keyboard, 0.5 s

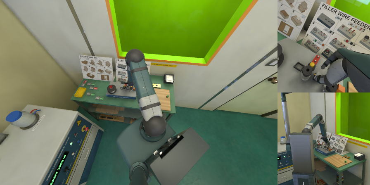R -126 834 650, -31 95 -4, 11 8 99, 13, tips 15 27 125, 15 67 126, 6 43 73. Base. Head -35 56. Camera 1797, 0 83 56, 100 0 0

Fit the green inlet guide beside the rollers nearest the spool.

> r14
